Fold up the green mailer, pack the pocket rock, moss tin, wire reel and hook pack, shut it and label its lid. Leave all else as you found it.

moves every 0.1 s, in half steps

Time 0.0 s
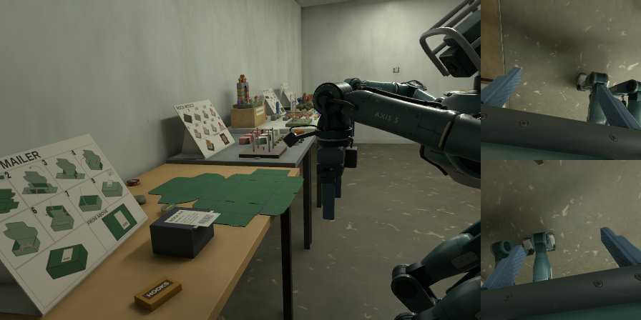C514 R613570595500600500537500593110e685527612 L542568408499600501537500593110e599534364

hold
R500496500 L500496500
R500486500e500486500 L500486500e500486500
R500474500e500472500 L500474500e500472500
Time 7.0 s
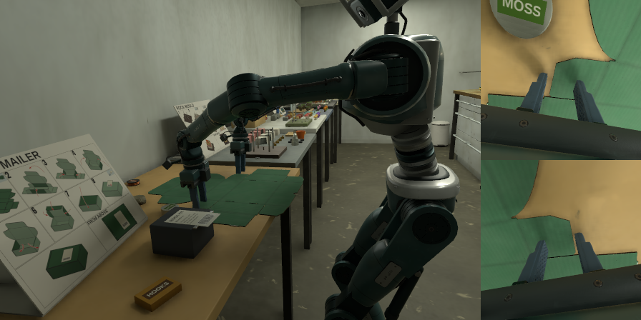C514 R495597582496599489534512593041e565512600 L461597499505599511535488593040e502511440

R501512501 L504508501
R501522499 L507514507
R499518492 L509512514
R496506483 L509502516
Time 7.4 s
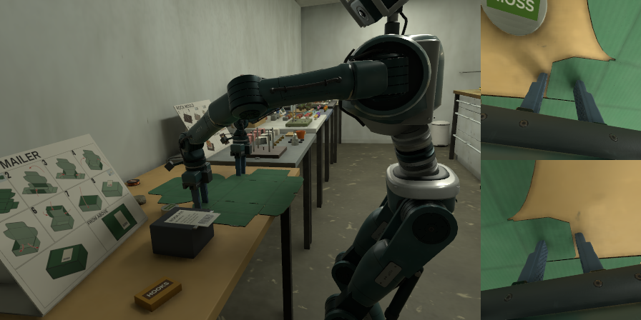C514 R495600582496599489534512593041e564513600 L462599500504599511535488593040e502512441

R496500483 L506496514
R496492489 L503490508
R496480489 L503478508503500500500
R496468486 L504468511e499474499
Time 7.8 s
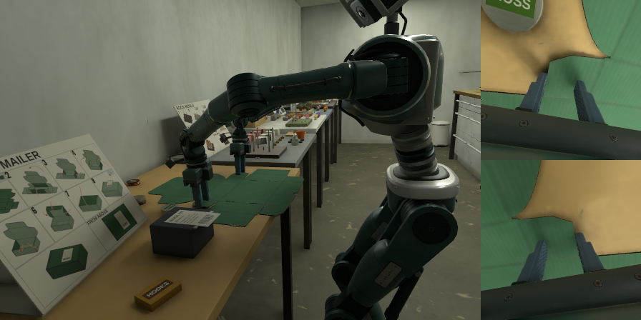C514 R494597581496599490535511593042e564512599 L463596501504599511535489593041e502511441

R494458479 L505458518e500468500
R490452472 L509452526
R486452461496500502500 L514452539504500498500
R481454449492500503500 L520454550507500498500
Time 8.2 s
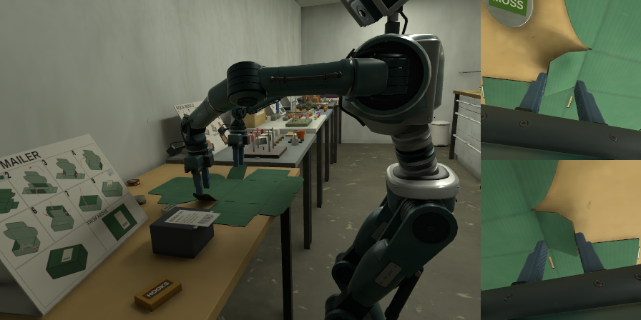C514 R493587577496599490535511593042e563507599 L464586505504599511534488593041e502505441

R478462435485500505500 L524462564512500495500
R474478426481498507500 L528476571518502492500
R474500426478498507500 L527498572522502490500
R477520429475498507500 L525518568525500490500
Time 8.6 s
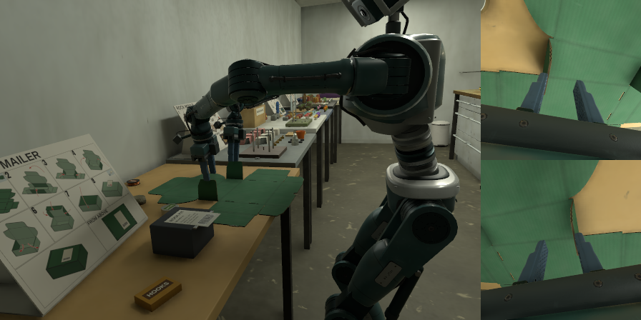C514 R487580563490597478534524591040e561506597 L470579519508597523534476591039e502504445

R481542437476500506500e489536485 L522540560522500490500e502536515
R484560451479500506500 L517558547518500492500
R492572469483500504500 L510570531515500492500
R488548474485500505500 L507548528518500495500
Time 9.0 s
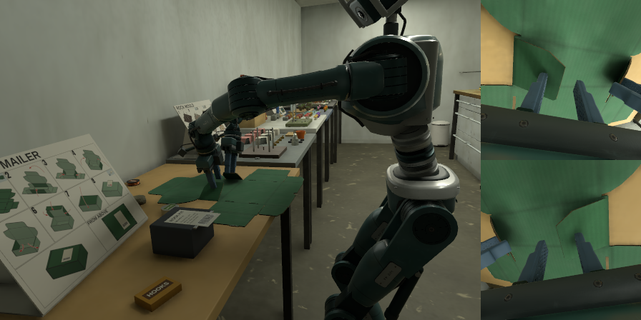C514 R484591554487593464533538587041e560514594 L473590528514592535532462587039e502512448

R495540485492500503500 L508540515
R496538489 L505538510
R498526496499500501500 L500526506
R499512499 L499510501
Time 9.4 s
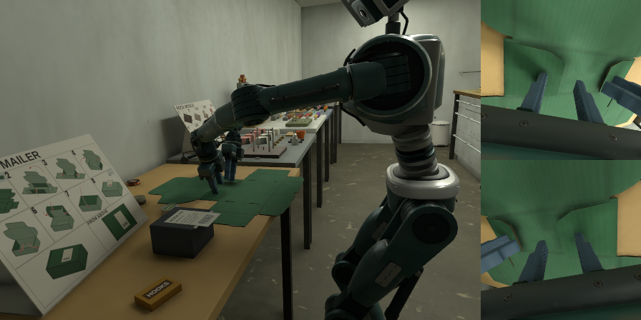C514 R484595552485591462532541586040e559519592 L474594530514591538532460586039e503518450

R501492501503500497500 L499488499497500500500
R502466507508500497500 L497464492492500503500
R509442524518500495500 L490440475483500507500e491442498
R515430537526500491529 L486432461474500509530e495430503
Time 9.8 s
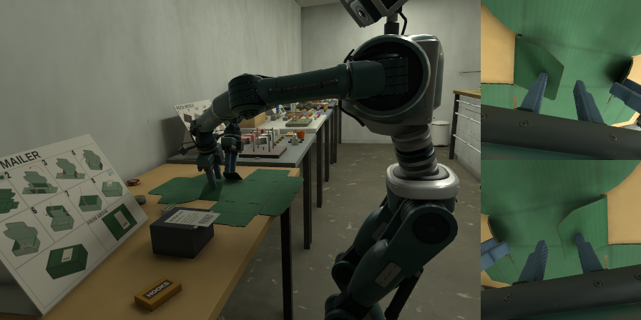C514 R485587555488595471533531589041e559513593 L472586526511595530533468589040e502511449

R517436544529500488500 L483436456469500510500
R521446545529500488540 L487448451469500510540
R549466554522500490540e524446527 L501466426476500509540
R582486564514500494540 L519486397485500505540
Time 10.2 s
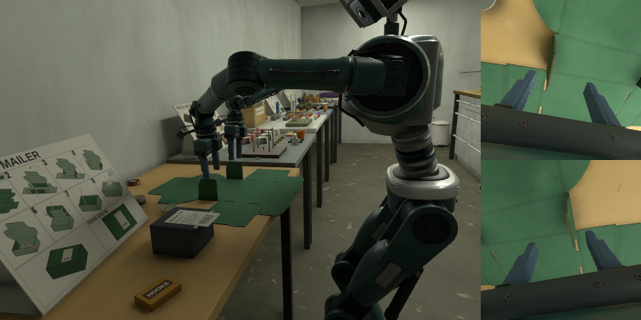C514 R493578566496599489535512593074e560501596 L471577513504599511535488593075e502499446

R602510572508500497535 L532510379492500503533
R609528570505500497500 L541528376494500500500e510484392
R609546567504500498500 L542546377e516496397
R606556562503500497500 L541556387497500500500e520520402
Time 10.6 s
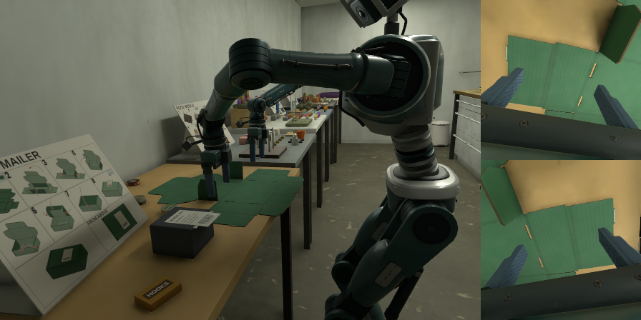C514 R516585580496600493535508593104e578498611 L479583487503600508535492593104e504495424

R584562547 L533560412e518540422
R557562532501500499500 L523560438e513538452
R532562518 L512562465e505528483
R510552509 L505554488
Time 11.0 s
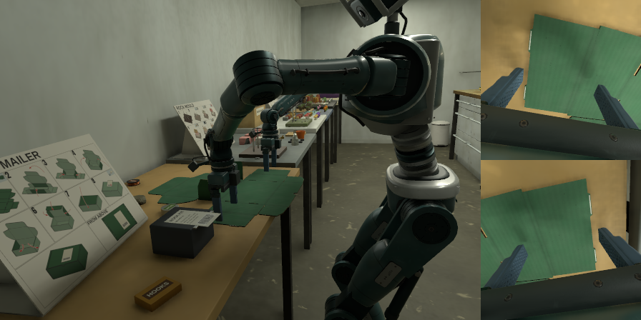C514 R526597586497600493535507593104e587503617 L483596476502600507535493593104e507502412

R503534503 L501534499
hold
hold
R496504486 L501502508
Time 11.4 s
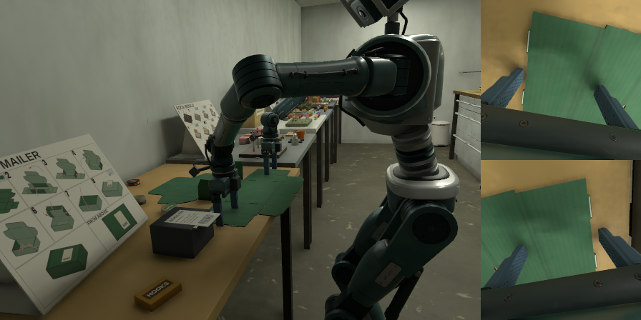C514 R526599586498600494535506593104e586505616 L483599476502600506535493594104e507504413

R493502475 L501502517500502500500
R493496475 L501496517
R496490486 L501488508
R496476489 L502476510
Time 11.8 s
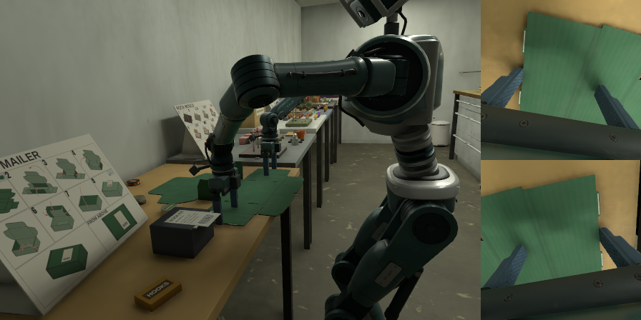C514 R526598584498600495535506593106e584504615 L483597477502600505535494593105e506503415

R495464488 L505466512
R492456479 L507456519
R488448471 L510450528
R483446459495498503500 L515446543505500497500
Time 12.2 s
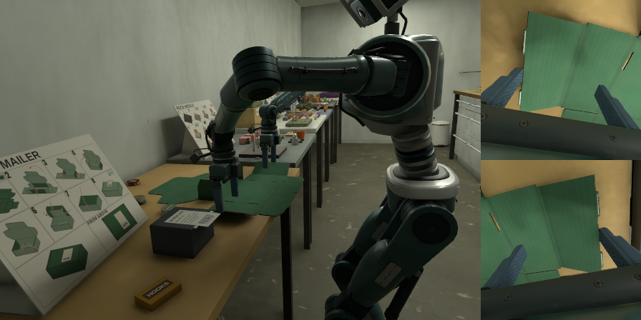C514 R525589581498600495536505593106e585501616 L484588480502600505535495594106e506500414

R480448445492498503500e485474490 L519448554508500497500e497474516
R475456432483498507500 L524456567515502495500
R473470425476498509500 L529470573524502491500
R473490422472498510500 L529490576528502490500
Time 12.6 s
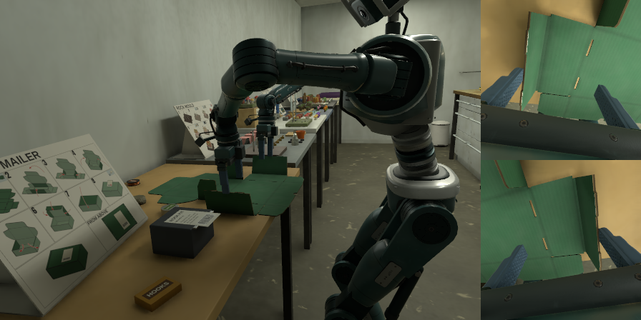C514 R520579569494599486535515593105e582496614 L489578492505599514535485593104e506496417

R474510426471498509500 L527510572529502488500
R476530436472500507500 L522528562526502488500
R483546450476500506500 L517544550522500490500e495536509
R490554469482500505500 L511554533518500492500e496534507
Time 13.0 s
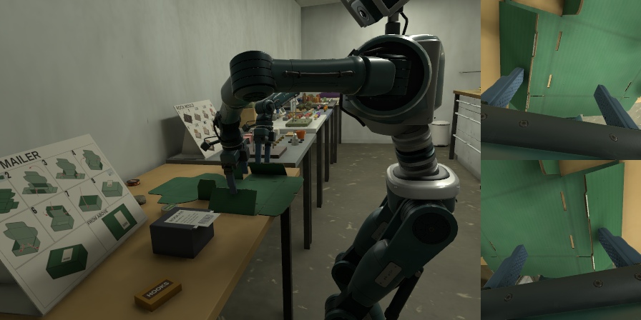C514 R516584557490595471534530589104e579502612 L494583504511595528533470589104e504501420

R490536478486500506500 L506538524
R500498500500500500500 L500500497501500501500
R510472525512500495500 L491472474488500505500
R520476553522500493500e513460506 L478476446479500508500
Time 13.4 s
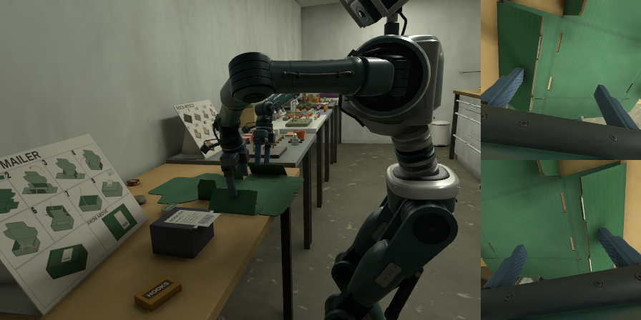C514 R517583559490596474534527590104e579503612 L493583502510596526534473590104e504501421

R527500569524500491500 L473500431475500510500
R520540555521500492500 L480540445479500508500
R509570526517500493500 L490570475485502505500e492520525
R500576506 L497574495e489528533
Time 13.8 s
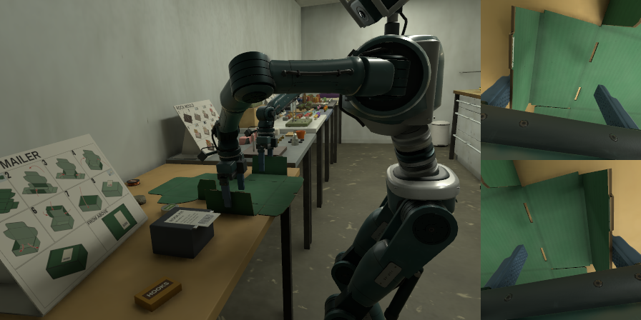C514 R520593569496599488535513593104e579502612 L489592492505599512536487593104e504501421

R497558495 L500558506496500502500
R495534485 L507534517
R490510478 L509510524
R492498479 L507496519
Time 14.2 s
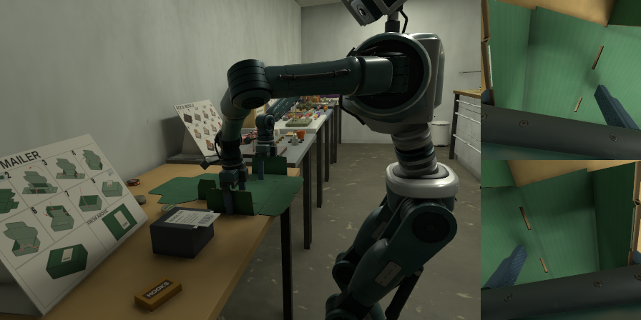C514 R519599567496599490535511593106e574505609 L490598495504599510535489593105e503505426

R496490486 L504490511
R496476486 L505476512
R493462483 L505462515
R491452476 L508452521
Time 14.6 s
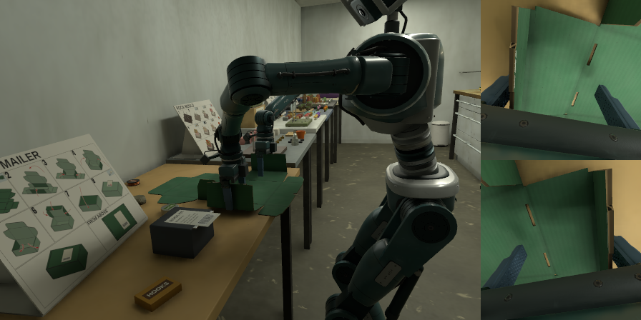C514 R519594566496599490535510593106e574503609 L490593495504600509535490593106e503503426

R490448469 L512448529
R486448458 L515448540e500470516
R486454458 L515456540
R500486494489498504500 L502486504511500496500
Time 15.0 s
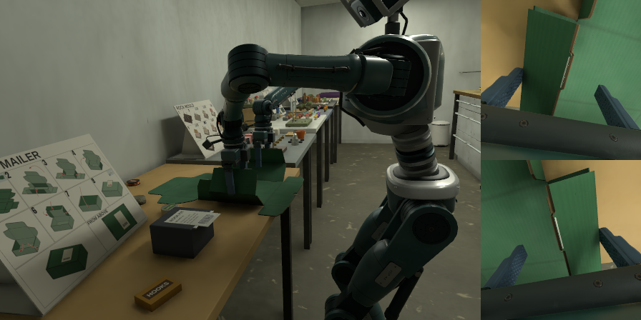C514 R517584560496599490535510593105e573498608 L492583501504599509535490593105e503497428

R517520539485498505470 L486518461517500493471
R529526573485500505500e572518548 L473526428517500493500
R536512580488500505460e575508545 L477512418512500495460e527514412
R551504545495500503460 L510504431506500500460e524498433
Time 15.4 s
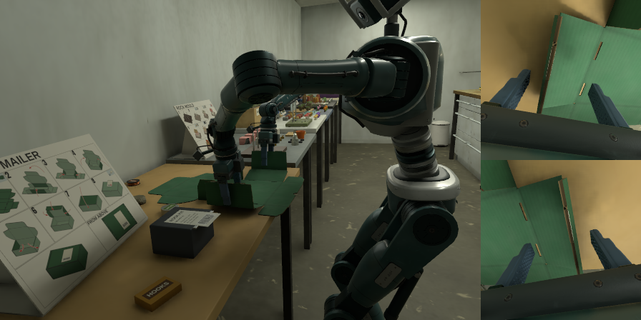C514 R523588574493598481535520592078e585501616 L488587486507598519534480592081e507501413

R568508504500500500460 L550506453499500501460e520490453
R583510482504500498467 L576510460496500502464e519492461
R589510478505500497500 L582510458496500502500e523502456
R588512473505500497500 L584510462496500502500e524518455
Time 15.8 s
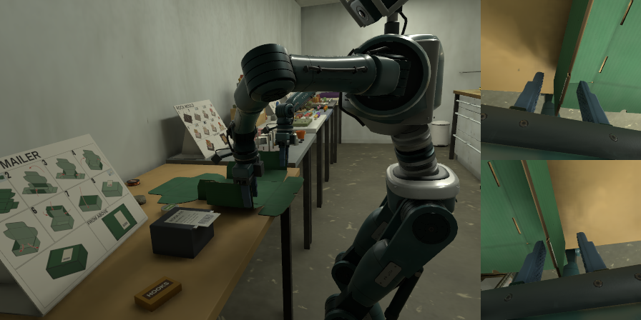C514 R541590571494598484534518592042e596500620 L503589477506598517535482592045e511500403

R582518468505500497500e535526512 L583516469494500500500e518526471
R554528460507500498500e503534503 L569528494493500502500
R526540456507500498500 L549540517493500502500
R505542470 L525542520494500500500
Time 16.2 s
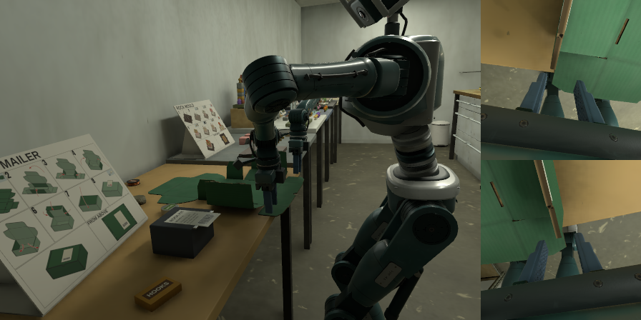C514 R551596562495599488535513593040e597506621 L516595477504599512535487593040e511505402

R502538486501500499500 L510536509
R501522496 L503522503
hold
hold
R499502501
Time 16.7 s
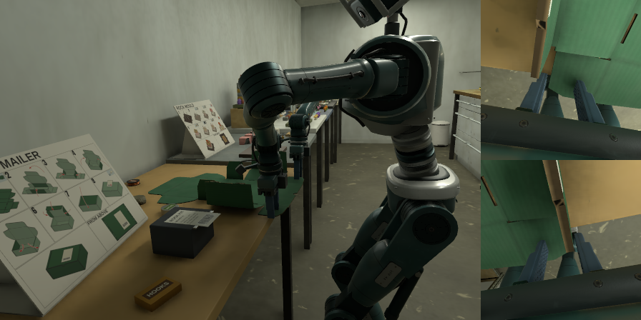C514 R551600561495599488535513593040e594508620 L517599477504599511535488593040e510508406

hold
R497504495
R495504488501502499500
R495504482 L501504508501502499500
R494504479 L502502515
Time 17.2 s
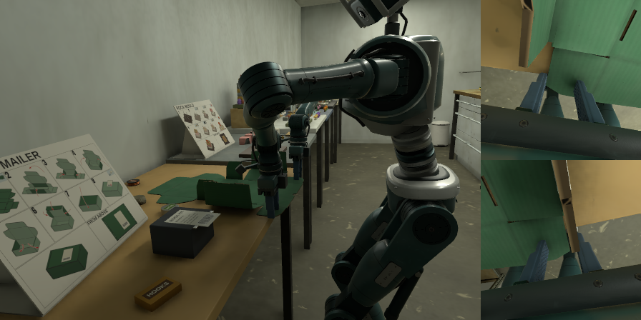C514 R550600560496599489536512593039e592509619 L517599478504599511535489593041e510508406

R495500482 L502498515
R497492492 L502490510
R497480492 L502478510
R496470489 L504468511
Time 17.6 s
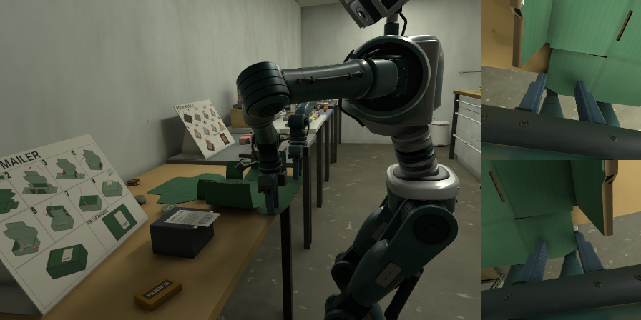C514 R550598558496599490536511593042e590508618 L517597479504599510535489593042e509507407

R495458482e500490500 L507458517e499476504
R491452474e490474496 L510454525e498482506
R485450463495500503500e478472489 L514450539e491476519
R480454450492500503500e474478487 L517454550507502498500e488478529
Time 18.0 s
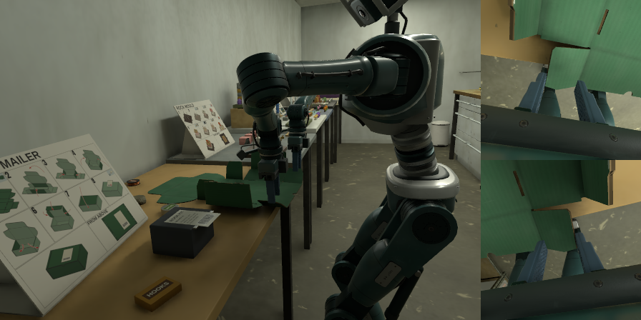C514 R549589555496599490536510593043e588503617 L519587482504599510535489593043e508502409

R475464438485498505500e474492487 L521464561514502496500e489488528
R473474436482500508500 L524474564519500493500e491498522
R476488433479500508500 L525488565522500490500
R476504436478500510500 L525504562522500490500
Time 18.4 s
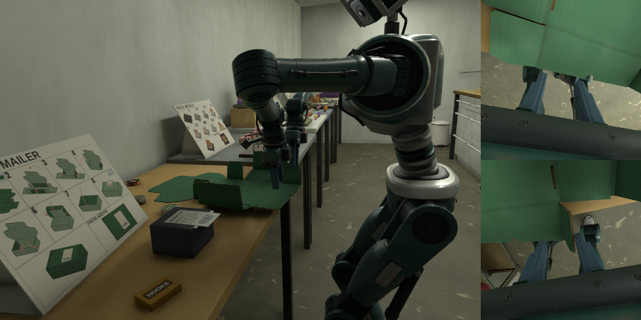C514 R544583542492597479535523591040e583503615 L523582495508597521535477591040e506501415

R477522445479500508500 L522522557521500492500
R482536454481500507500 L517534547519500493500
R488544465483500507500 L513542533518500495500
R491546476486500506500 L509546524515500495500
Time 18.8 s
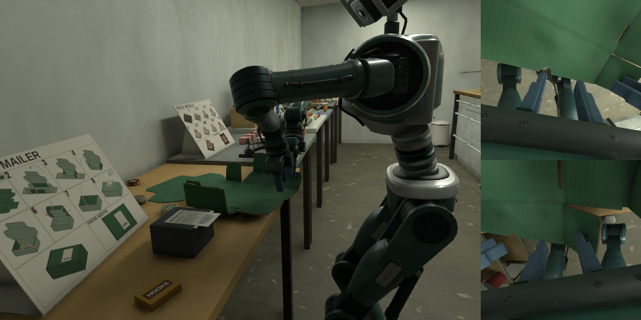C514 R540590531487593466534537587040e579511612 L527588506513593535533463587040e505509418

R494542486492500503500 L506544514
R497538492 L503538508
R498524496 L502524504e498510509
R501508499 L499506501e497496503
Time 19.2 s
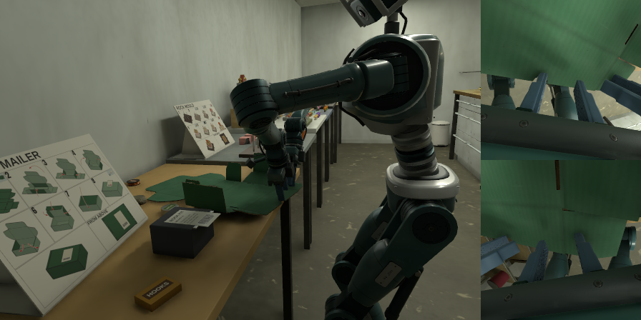C514 R539596529485591462533541585040e579516611 L528596508515591538533460585040e505514420

R501484501503500500500 L498480496496500502500e497482500
R503458508508500497500e494464500 L495454490492500503500e497466497
R509438524517500493500e492442501 L490438478483500507500e498446496
R517434539526500488500 L485434460475500510500
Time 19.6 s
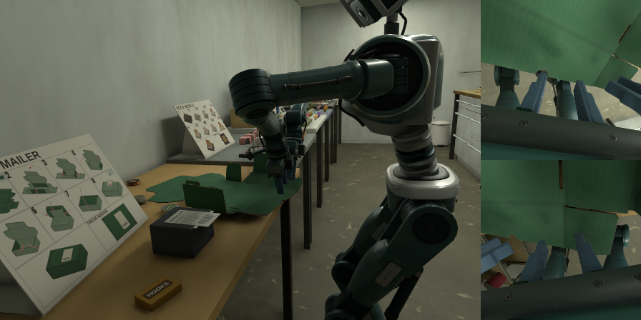C514 R540589532487594468534534588040e578510611 L527588505512594532534466588040e504508420

R522440557530500487500 L478442443468500512500
R519450563529500488540 L478452435468500512500
R487470536522500493540 L497472446476500509500
R451488502515500495540 L518494462485500505500
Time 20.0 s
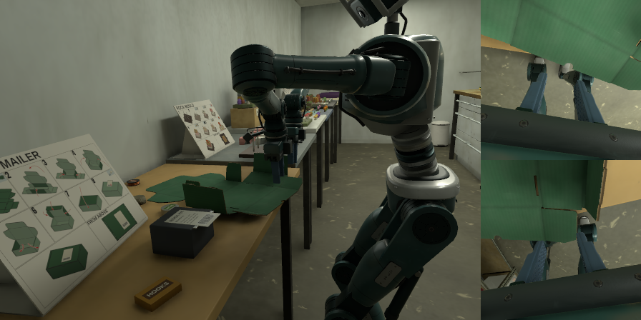C514 R542579542494599487536514592050e578499611 L524578494505599512536487592040e505498418

R424500481511500494540 L534508468488500505500
R414504477510500495540 L541512469485500505460
R411506477511500496540 L538524472486500506500e492502527
R415514478511500496533 L527538479489500504500
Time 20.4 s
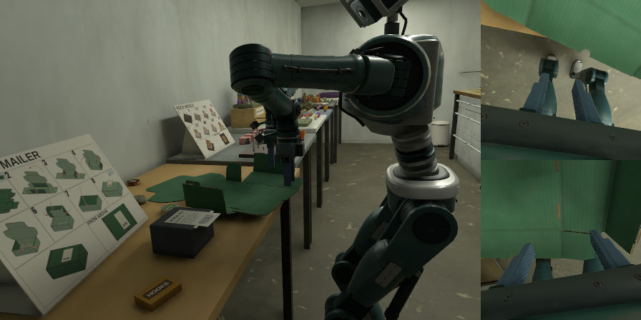C514 R524580538498600495536505593086e564500600 L532581487500600503536497593031e504498421

R431536482508500497500 L513542488
R448560486506500500500 L501540499497500500500
R471572493 L497532503
R490568499e489536482 L497524503
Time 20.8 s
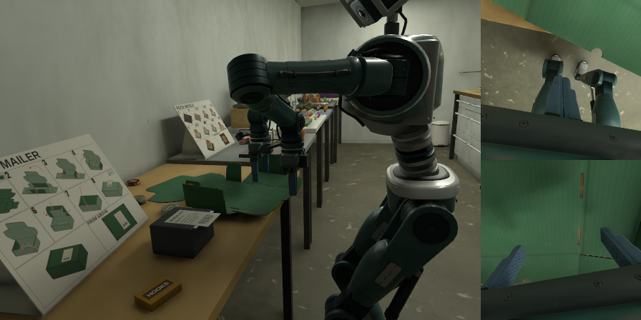C514 R513590535500600500536500593110e556507590 L533589486500600500536500593000e503502425

R499554501500500500500e495522490 L497512500
R500540500
R500532500
R500530500 L500500500
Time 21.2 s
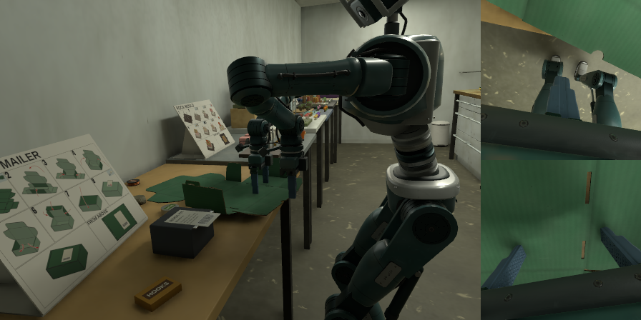C514 R513599535500600500536500593109e555511587 L533591486500600500536500593000e503503425

R501532501
R501540501
hold
hold
